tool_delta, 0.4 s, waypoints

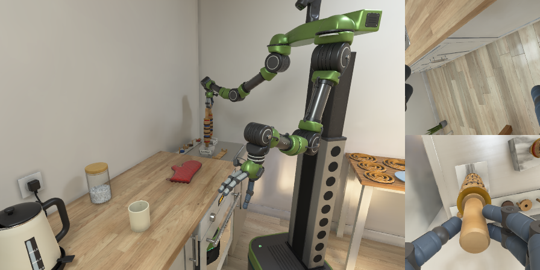R 66 303 1950, 0 100 0, -50 0 -87, 21, tips 0 -19 144, 12 19 145, -12 19 145. L 110 417 654, -54 74 -41, 59 68 44, 126, tips 0 75 145, 12 -74 147, -12 -74 147. Base. Camera 1513, 0 28 96, 100 1 0

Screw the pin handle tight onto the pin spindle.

R501500499500500500502t500499500i500500500m500500500 L499500500500500500500 B500500500
